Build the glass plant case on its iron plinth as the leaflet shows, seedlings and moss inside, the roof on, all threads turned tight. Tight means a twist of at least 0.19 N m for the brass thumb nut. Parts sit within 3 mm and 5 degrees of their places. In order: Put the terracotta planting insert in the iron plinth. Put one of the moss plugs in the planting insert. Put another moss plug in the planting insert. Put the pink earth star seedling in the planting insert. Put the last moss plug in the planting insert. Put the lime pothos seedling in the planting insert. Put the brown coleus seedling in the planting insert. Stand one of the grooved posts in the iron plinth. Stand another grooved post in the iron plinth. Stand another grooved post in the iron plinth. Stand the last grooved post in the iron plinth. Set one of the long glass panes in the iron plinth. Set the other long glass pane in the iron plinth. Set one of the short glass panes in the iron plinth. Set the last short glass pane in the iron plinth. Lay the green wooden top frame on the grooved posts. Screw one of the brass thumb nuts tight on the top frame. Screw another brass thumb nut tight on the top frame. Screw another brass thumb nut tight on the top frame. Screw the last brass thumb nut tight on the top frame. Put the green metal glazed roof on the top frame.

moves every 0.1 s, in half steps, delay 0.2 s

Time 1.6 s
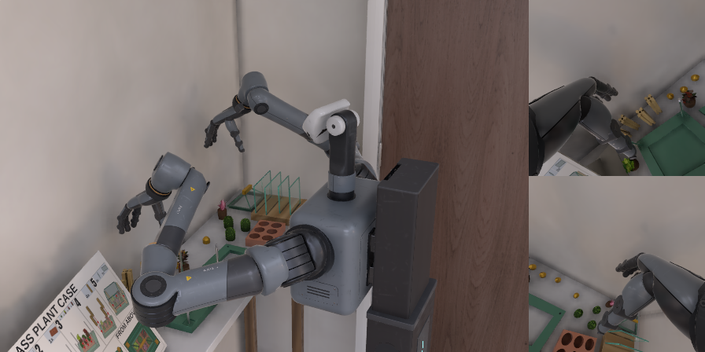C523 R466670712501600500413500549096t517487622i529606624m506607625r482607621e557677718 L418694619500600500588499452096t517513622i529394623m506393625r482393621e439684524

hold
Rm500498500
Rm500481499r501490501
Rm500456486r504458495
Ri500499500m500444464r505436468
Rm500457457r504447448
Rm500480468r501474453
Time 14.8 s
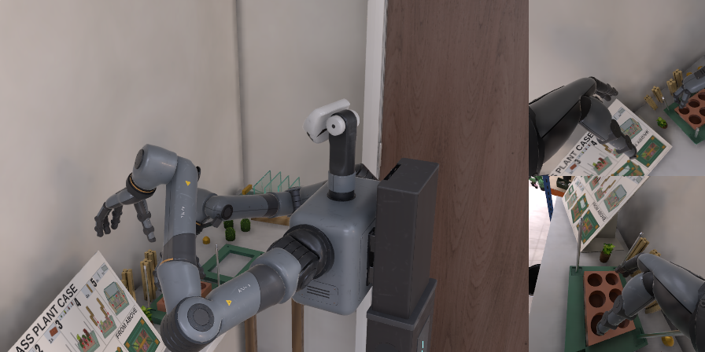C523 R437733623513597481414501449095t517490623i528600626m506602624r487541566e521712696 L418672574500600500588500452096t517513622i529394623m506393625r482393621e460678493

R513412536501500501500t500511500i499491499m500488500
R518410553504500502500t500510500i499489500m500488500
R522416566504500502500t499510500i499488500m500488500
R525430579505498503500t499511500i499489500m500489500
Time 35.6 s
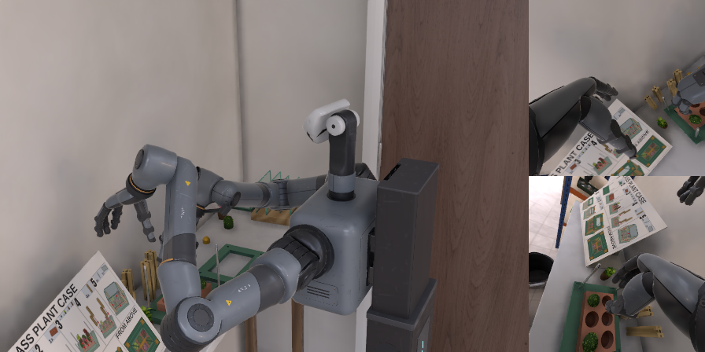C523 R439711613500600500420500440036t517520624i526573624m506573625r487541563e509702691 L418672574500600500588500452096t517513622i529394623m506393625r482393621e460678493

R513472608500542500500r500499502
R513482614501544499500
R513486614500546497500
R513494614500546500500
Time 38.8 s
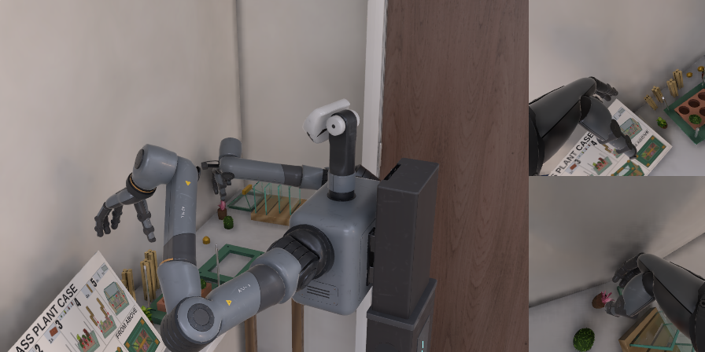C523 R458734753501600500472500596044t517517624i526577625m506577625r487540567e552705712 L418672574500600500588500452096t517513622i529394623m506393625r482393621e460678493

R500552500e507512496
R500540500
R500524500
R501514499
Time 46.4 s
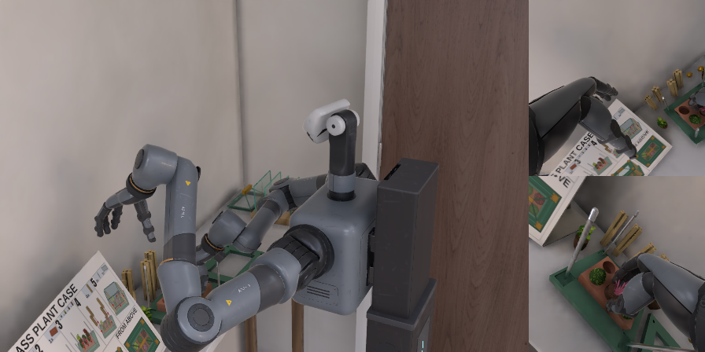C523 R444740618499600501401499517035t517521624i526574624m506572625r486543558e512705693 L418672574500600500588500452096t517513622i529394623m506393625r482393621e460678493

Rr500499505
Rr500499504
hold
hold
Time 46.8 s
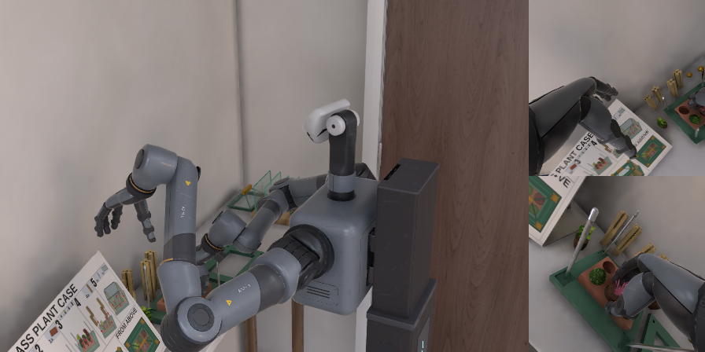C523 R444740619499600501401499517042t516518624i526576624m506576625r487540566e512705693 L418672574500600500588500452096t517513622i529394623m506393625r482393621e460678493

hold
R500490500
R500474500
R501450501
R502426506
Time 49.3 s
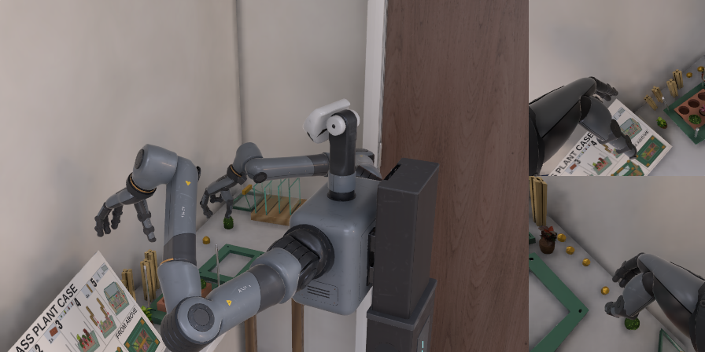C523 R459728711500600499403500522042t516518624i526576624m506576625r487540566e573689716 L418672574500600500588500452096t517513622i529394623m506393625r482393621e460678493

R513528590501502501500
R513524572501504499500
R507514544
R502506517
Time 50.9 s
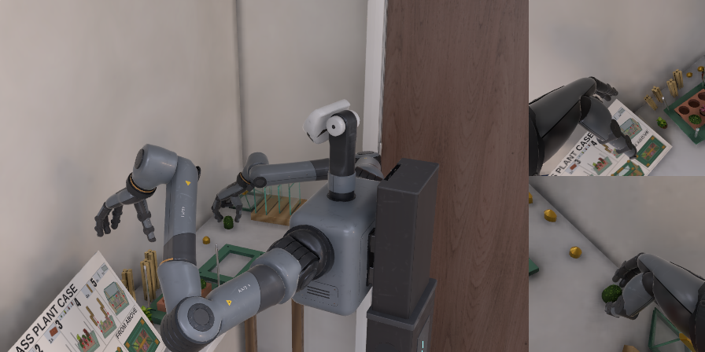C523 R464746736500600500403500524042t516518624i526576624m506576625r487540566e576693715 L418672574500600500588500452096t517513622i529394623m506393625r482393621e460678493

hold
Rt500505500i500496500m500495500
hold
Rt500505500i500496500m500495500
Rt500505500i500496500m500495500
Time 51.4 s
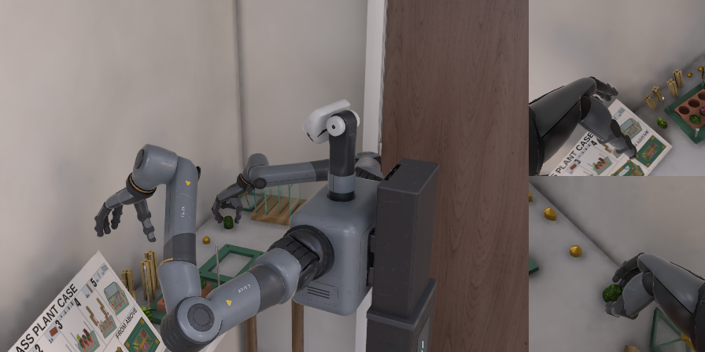C523 R464746736500600500403500524036t516521624i526573624m506573625r487540566e576693715 L418672574500600500588500452096t517513622i529394623m506393625r482393621e460678493

Rt500504500i500496500m500495500
Rt500504500i500496500m500495500
Rt501500500i500496501m500499500
Rt500501499i500501500m500499499
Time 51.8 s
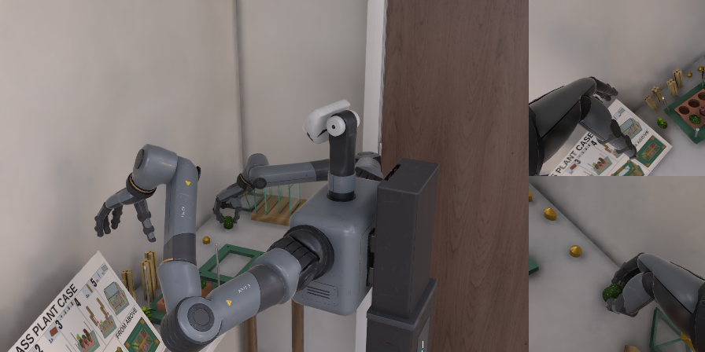C523 R464746736500600500403500524028t517524624i526569624m506568625r487540566e576693715 L418672574500600500588500452096t517513622i529394623m506393625r482393621e460678493

Rt501505499i500499500m500497499
Rt500509498i500499499m500496499r500500497
Rt500507499m500497499
Ri500498499m500496499r500500497
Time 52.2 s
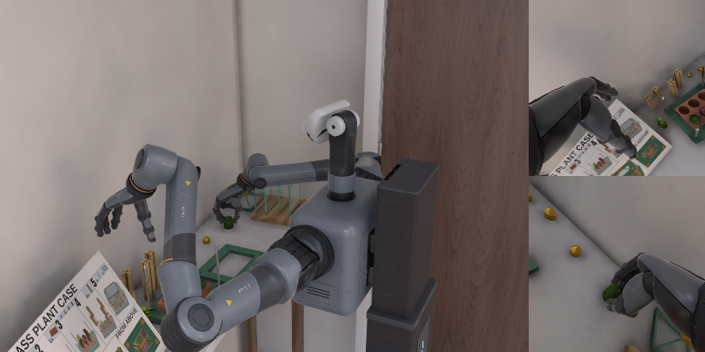C523 R464746736500600500403500524027t517525623i526569625m506568625r487540566e576693715 L418672574500600500588500452096t517513622i529394623m506393625r482393621e460678493

Ri500497499r500500497
Rr500500497
hold
R500490497r500501498
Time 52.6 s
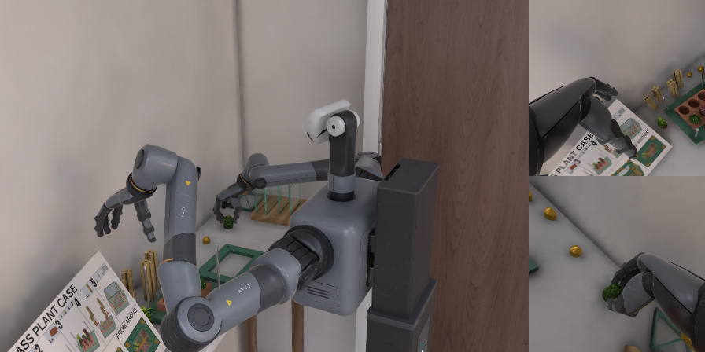C523 R464746736500600500403500524027t517525624i526569624m506567625r487540561e576693715 L418672574500600500588500452096t517513622i529394623m506393625r482393621e460678493

R498474494t501507499r500501498
R494456478501496499500
R490446455501492499500r500501498
R483442432500486500500
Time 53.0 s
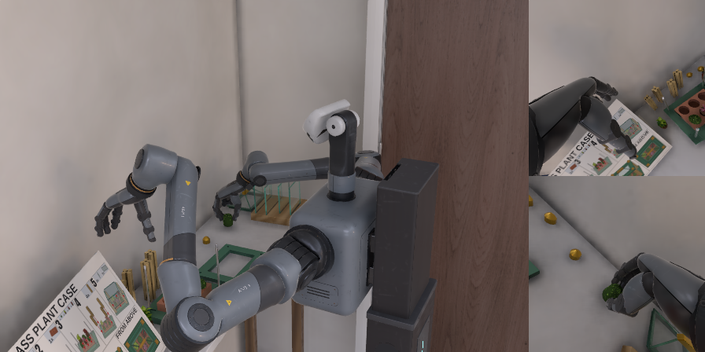C523 R463739732500600501402500522026t517526624i526569624m506567625r487541559e576691715 L418672575500600500588500452096t517513622i529394623m506393625r482393621e460678493

R477444414499482499500r500501499
R475450402499480499500r500501499
R473452398500480500500t500508498m500495498
R474454395500480500500
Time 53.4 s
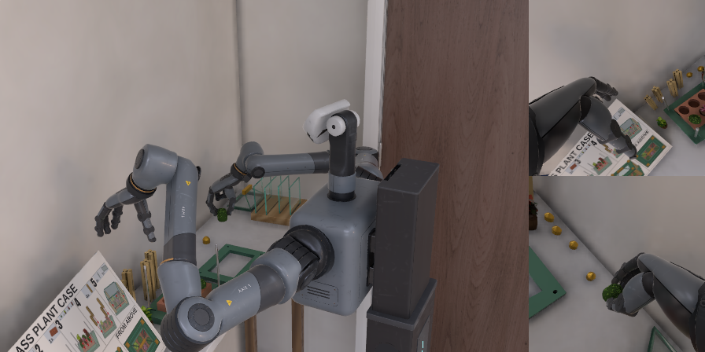C523 R459729716501600501401501511026t517526624i526569624m506567625r487542558e572690716 L418672574500600500588500452096t517513622i529394623m506393625r482393621e460678493

R473452398500480500500
R473452398500478500500
R473452398497478500500e436496500
R473452398497480500500e431496497
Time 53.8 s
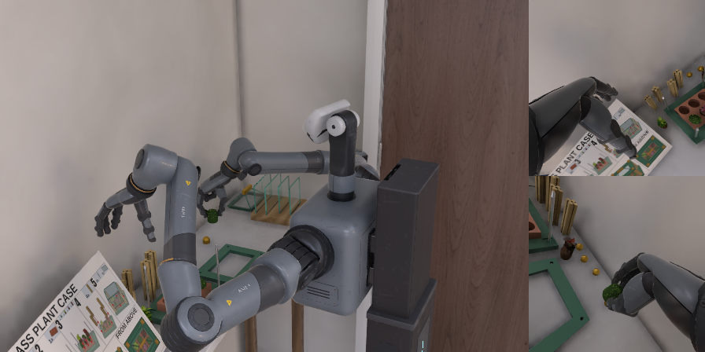C523 R453718693500600501400501495026t516526623i526569624m506567625r486543557e562691717 L418672574500600500588500452096t517513622i529394623m506393625r482393621e460678493

R473452398500480500500 L500500500
R475452397500480500500
R473452398499480501500
R473454398499478501500
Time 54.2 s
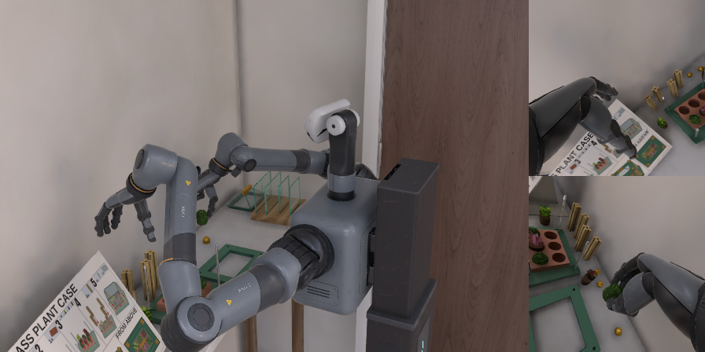C523 R447708671501600501402501480026t516526623i526569624m506567625r486543557e545690715 L418672575500600500588500452096t517513622i529394623m506393625r482393621e460678493

R474458395500478500500
R473476398500480500500
R473498398499480501500
R476526404499480501500
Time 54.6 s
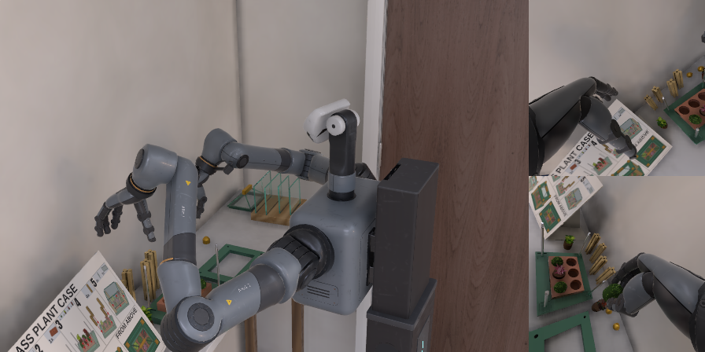C523 R440700648501600501407501464026t516526623i526569624m506567625r486543557e526688709 L418672574500600500588500452096t517513622i529394623m506393625r482393621e460678493

R478552412500482500500
R480574427499486501500
R484586442499490501500
R489590464499492501500
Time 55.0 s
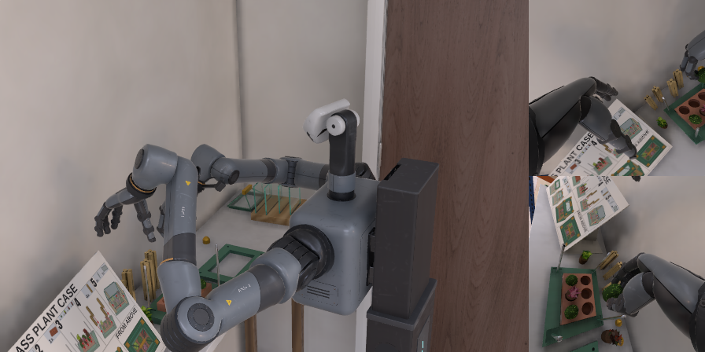C523 R435710628501600501412501452026t516526623i526569624m506567625r486543557e515692701 L418672574500600500588500452096t517513622i529394623m506393625r482393621e460678493

R495590483
R500578497
R501556501
R500534500
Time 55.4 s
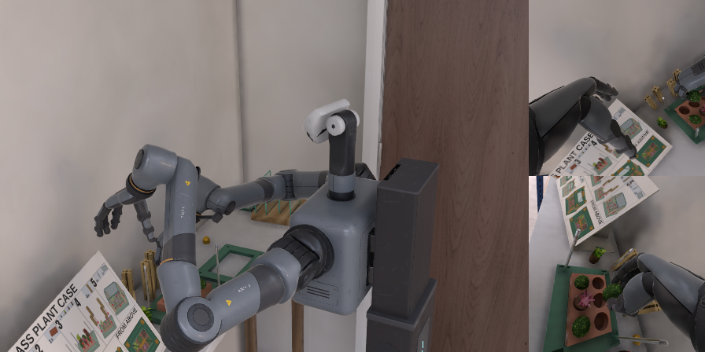C523 R434730623501600501414501449026t516526623i526569624m506567625r486543557e516701698 L418672575500600500588500452096t517513622i529394623m506393625r482393621e460678493

R500514500
hold
hold
hold
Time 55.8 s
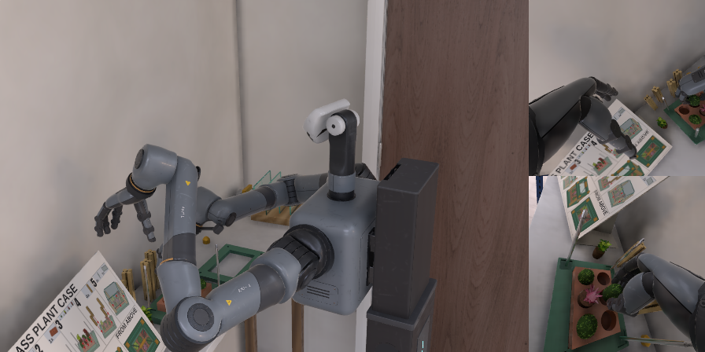C523 R434733623500600501414501449026t516526623i526569624m506567625r486543557e517704698 L418672574500600500588500452096t517513622i529394623m506393625r482393621e460678493

R500508500
R500516500
R501524501500502500500e504504502
R501526501
R500522500
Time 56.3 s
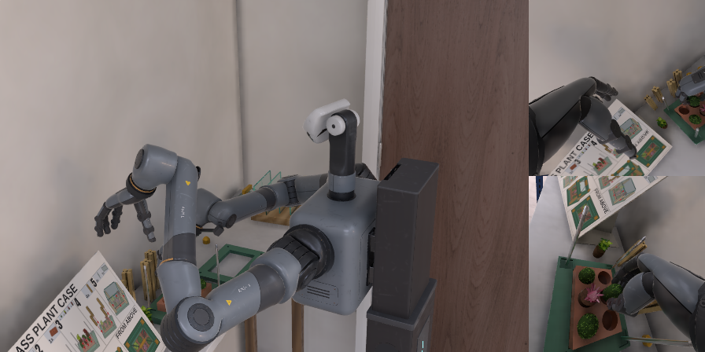C523 R434736623500600500414500449026t516526623i526569624m506567625r486543557e517704698 L418672574500600500588500452096t517513622i529394623m506393625r482393621e460678493

R501516499
hold
R500502500
hold
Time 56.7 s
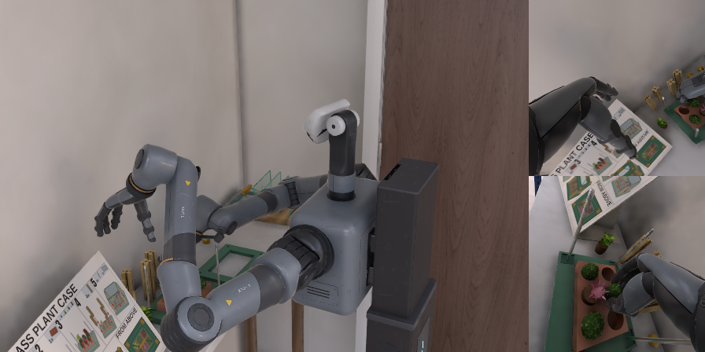C523 R434740623500600501414500450026t516526623i526569624m506567625r486543557e518706698 L418672574500600500588500452096t517513622i529394623m506393625r482393621e460678493

hold
Rt501506499m500497499r500500499 L492500485500514500500
R500500500t500502500i500499500m500499500r500500499 L483500469500528500500
Rt500499500i500501500m500501500r500500501 L473500452500542500500
R500496500t500498500i500502500m500501500r500500501 L467500439500554500500e513534491
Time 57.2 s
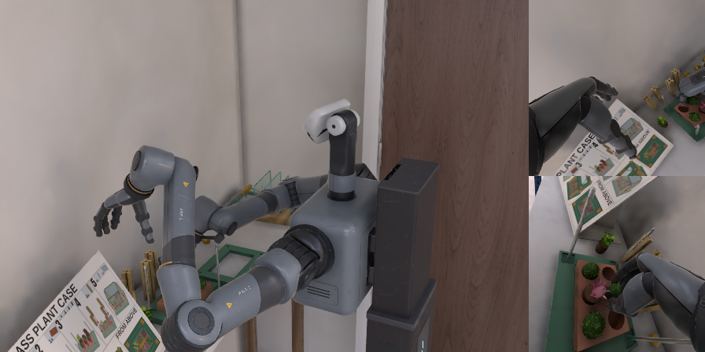C523 R434740623500600500414500450027t516525624i526569624m506568625r486543556e518706698 L415671570500600500580500440096t517513622i529394623m506393625r482393621e460683493

R500482500t500498500i500502500m500502500 L464500436500560500500e513514491
R501460499t500498500i500503500m500502500 L465498437499558501500e512494489
R501430499t500497500m500504500r500499502 L472498447499548501500e507488493
R499410496500504500500i500501500r500499505 L480498462499534501500e503480495
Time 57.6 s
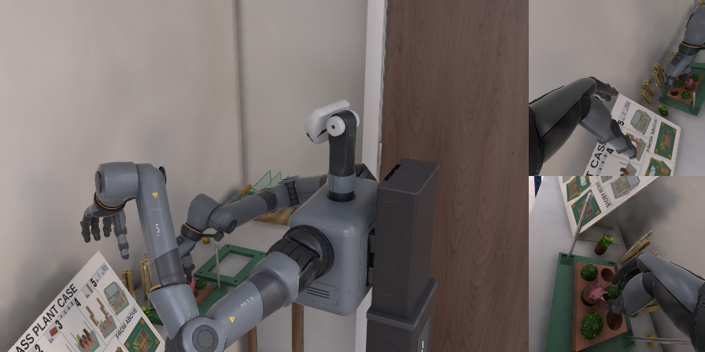C523 R434736623500600500414500450031t516523624i526571624m506570625r486543557e517704698 L408671558500600501551500414096t517513622i529394623m506393625r482393621e462687492

R491396487500514500500r500498506 L490498482500518500500e503484495
R487396474500524497500r500499505 L498500494500506500500
R478404458500538500500r500499504
R472426442500550500500i500501500r500500503
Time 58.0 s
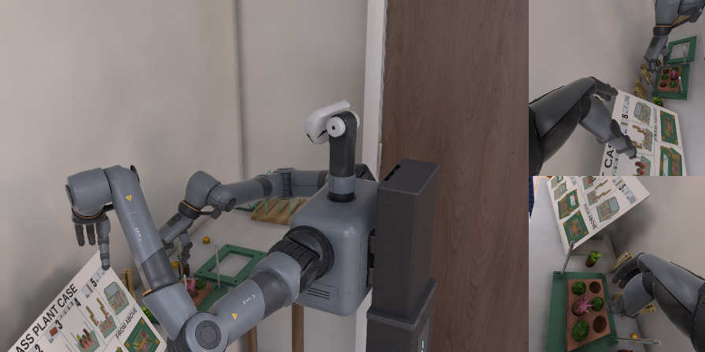C523 R432714620501600500409501459035t516521624i526572624m506573625r487541563e510694696 L406671553500600501536500407096t517513622i529394623m506393625r482393621e463685491

R466452434500558500500 L500500500
R463476428500564500500
R463502428501566501500r500500501e442462399
R465522427501566501500e455444404
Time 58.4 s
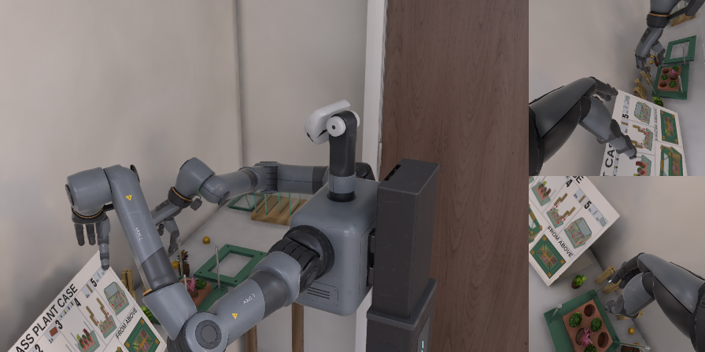C523 R425703606501600499400501500036t516521624i526573624m506573625r487541566e495685680 L406671553500600500536500407096t517513622i529394623m506393625r482393621e463685491

R470548436501556501500e465440416
R475570450501546501500e479458428
R483582472499528501500e487492455
R492584488499514501500e498522480
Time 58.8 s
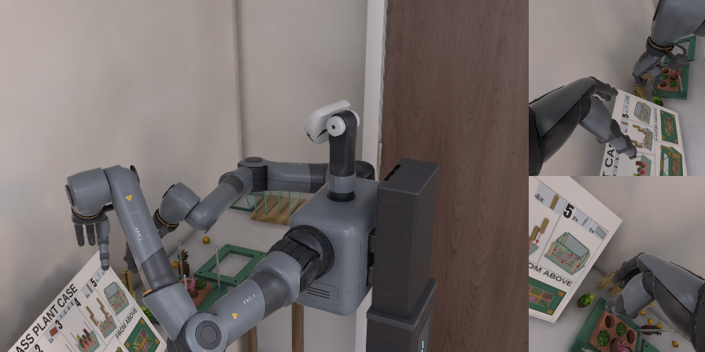C523 R418712592501600501409500542036t516521624i526573624m506573625r487540567e487674660 L406671552500600500536500407096t517513622i529394623m506393625r482393621e463685491

R499570499e499528493
R500548500
R500524500
hold
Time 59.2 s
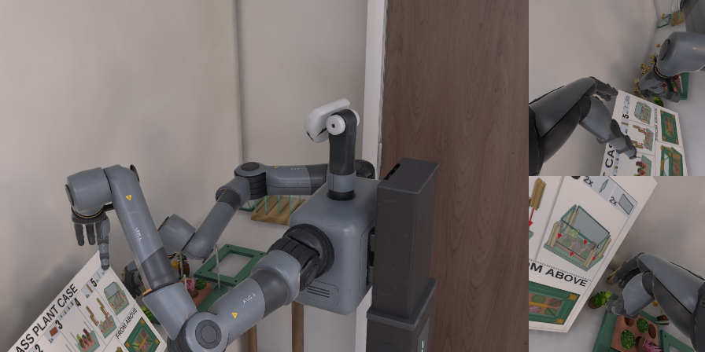C523 R417727591500600500412500548036t516521624i526573624m506573625r487540567e487678657 L406671553500600500536500407096t517513622i529394623m506393625r482393621e463685491

hold
hold
R500510500t501495500i500504500m500505500
R499524499
R499540499
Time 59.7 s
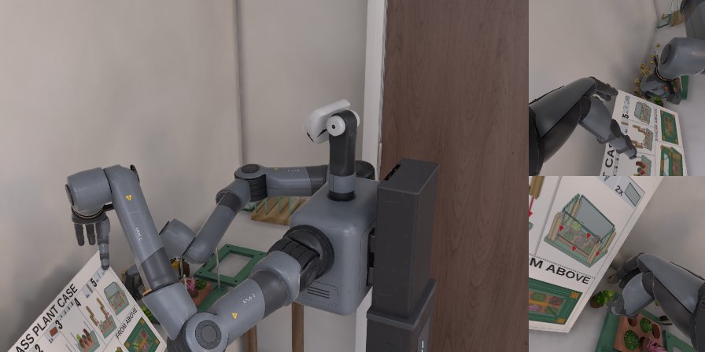C523 R417728591500600500412500548036t516521624i526573624m506573625r487540567e487679657 L406671553500600500536500407096t517513622i529394623m506393625r482393621e463685491

R500550500501502501500t500498500
R501554499
R501550499500500500500
R501540501
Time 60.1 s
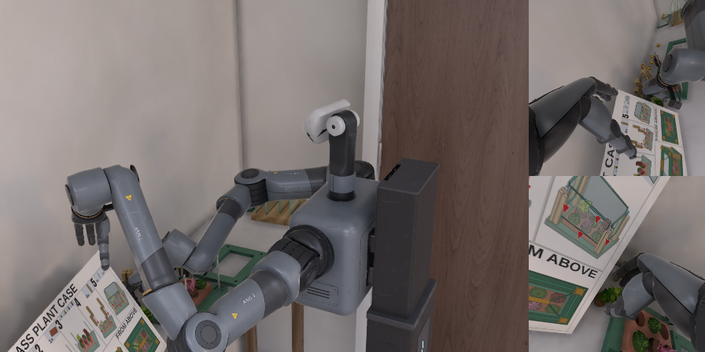C523 R417739590500600501413499549045t517516624i526577624m506578625r487540567e487684656 L406671553500600500536500407096t517513622i529394623m506393625r482393621e463685491

R500524500
R500512500
hold
hold
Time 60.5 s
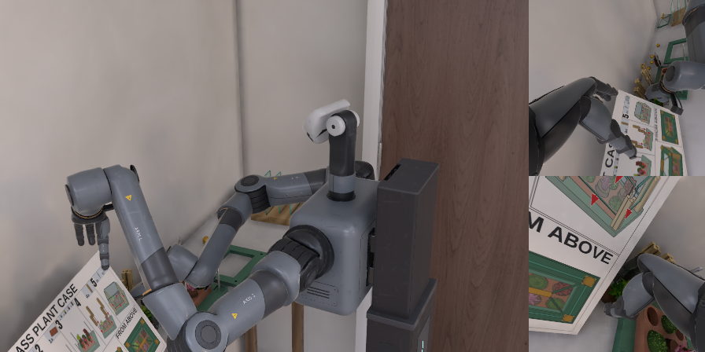C523 R417745590500600501412500548045t517516624i526577624m506578625r487540567e487687655 L406671553500600500536500407096t517513622i529394623m506393625r482393621e463685491

hold
Rt500506500i500496500m500494500
hold
Ri500496500m500494500
Rt500504500i500496501m500494500
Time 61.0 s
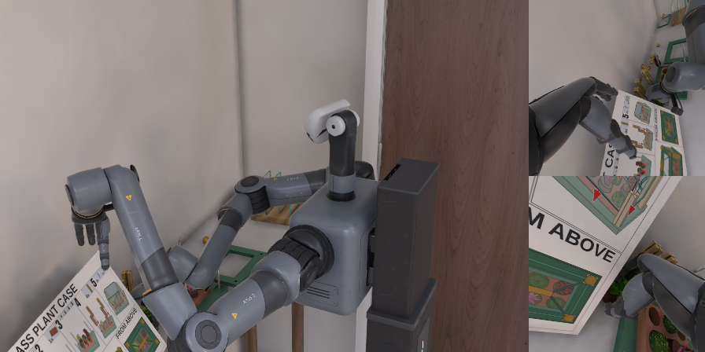C523 R417745590500600500412500548037t517520624i526574624m506573625r487540567e487687655 L406671553500600500536500407096t517513622i529394623m506393625r482393621e463685491

Rt500504500i500496501m500494500
Rt500504500i500495500m500494500
Rt500504500i499493500m500494500
Rt500499500i499493500m500499500
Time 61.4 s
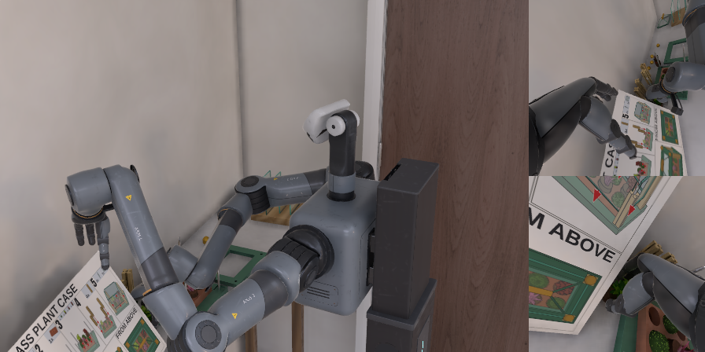C523 R417745590500600500412500548029t517523624i526569625m506567625r487540567e487687655 L406671553500600500536500407096t517513622i529394623m506393625r482393621e463685491

Rt500502500i500499500m500498499
Rt500507499i500499499m500497499r500500499
Rt501511498i500499499m500496498r500500497
Rt500508498m500497499
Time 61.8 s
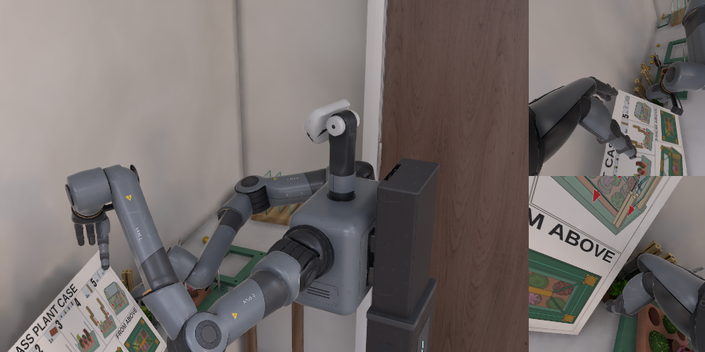C523 R417745590500600501412500548028t517523624i525567625m506566625r487540567e487687655 L406671553500600500536500407096t517513622i529394623m506393625r482393621e463685491

Rt500508498i500496499m500495498r500500497
Rr500500497
Rr500500497
Rr500500497
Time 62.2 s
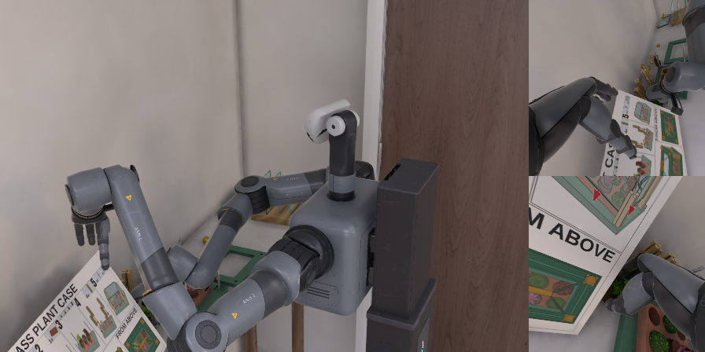C523 R417745590500600501412500548027t517524624i525567625m506566625r487541563e487687655 L406671553500600500536500407096t517513622i529394623m506393625r482393621e463685491

Rt501508499
R501488501r500501498e497488500
R501468501r500501498e497482503
R500442500t501509498i500496499e498470507
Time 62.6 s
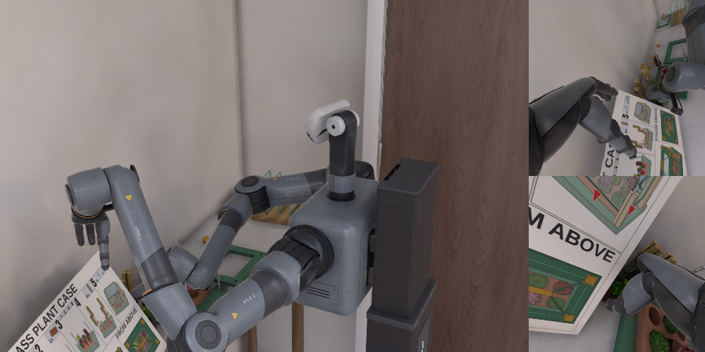C523 R417744591500600501412500548027t517524624i525567625m506566625r487541560e487686656 L406671553500600500536500407096t517513622i529394623m506393625r482393621e463685491

R500414500r500501499
R501398501500496500500r500501499
R504400504500488500500
R506416510500474500500i500495499m500494498
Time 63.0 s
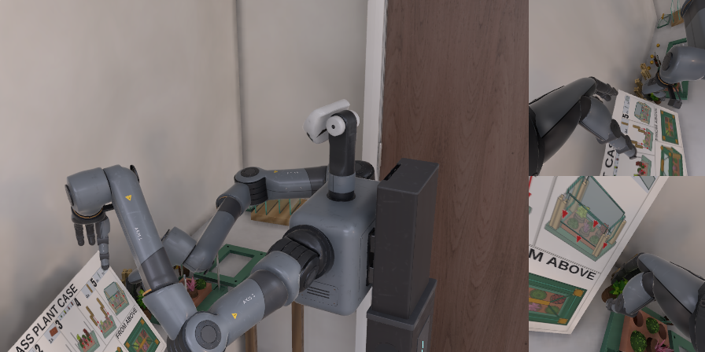C523 R417727591500600500412500547026t517524624i525567625m506566625r487542558e487679657 L406671553500600500536500407096t517513622i529394623m506393625r482393621e463685491

R509438516500458500500r500500499e512472553
R510452520500446500500e519478563
R511460522500438500500t500510498e524486569
R513464523499434499500e527496567
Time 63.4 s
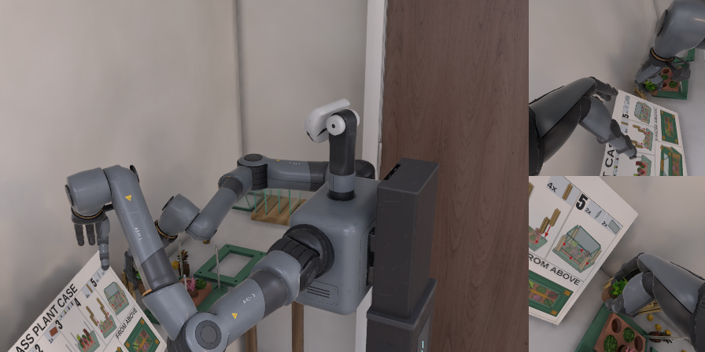C523 R418712594499600500402499520026t517524624i525567625m506566625r486542557e489672668 L406671553500600501536501407096t517513622i529394623m506393625r482393621e463685491

R513464523499434499500
R513468523500432500500
R513472523500434500500
R511478525499434499500
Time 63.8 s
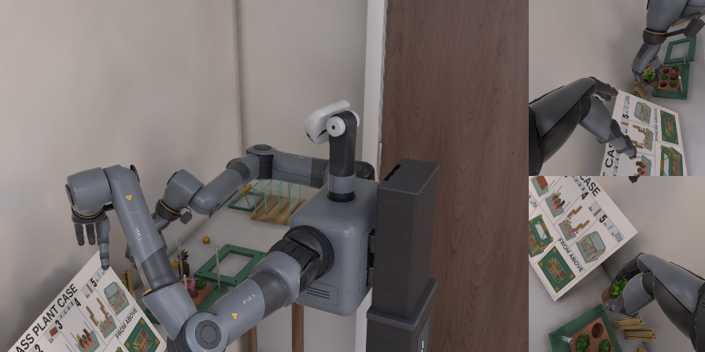C523 R421704599499600500405499469026t517524624i525567625m506566625r486542557e495672681 L406671553500600500536500407096t517513622i529394623m506393625r482393621e463685491

R510486523499434499500
R510494523501434499500
R513500523501434499500
R513512523500434500500
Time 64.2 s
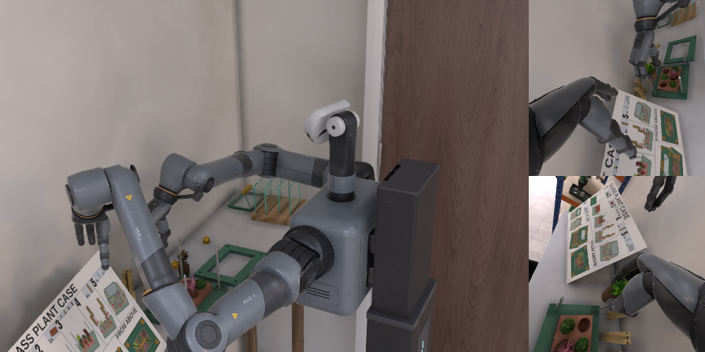C523 R424701604500600500436500423026t517524624i525567625m506566625r486542557e499674686 L406671553500600500536500407096t517513622i529394623m506393625r482393621e463685491

R513522523500434500500
R511534525501434499500
R510542523501432499500
R510552520501438499500
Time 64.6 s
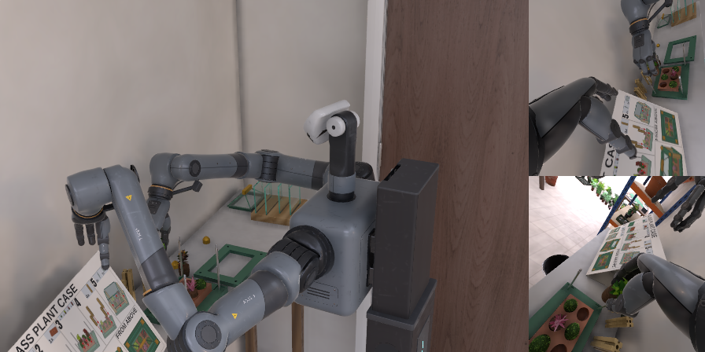C523 R427707610500600500482500402026t517524624i525567625m506566625r486542557e498680685 L406671553500600500536500407096t517513622i529394623m506393625r482393621e463685491

R509562516500448500500e490520480
R506572513500462500500
R504580507501478499500
R503574503
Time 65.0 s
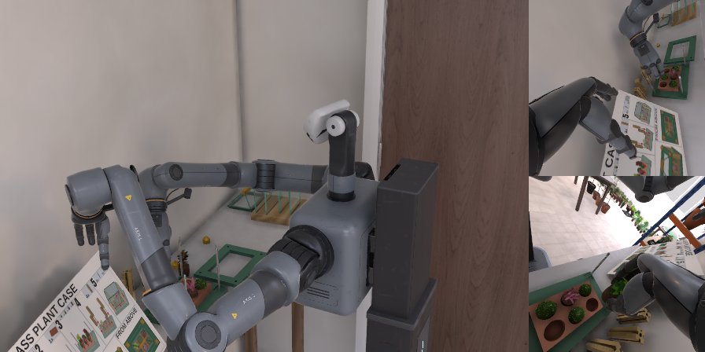C523 R429719613500600500515500401026t517524624i525567625m506566625r486542557e496685681 L406671553500600500536500407096t517513622i529394623m506393625r482393621e463685491

R501554501501498501500
R500532500
R500514500
hold
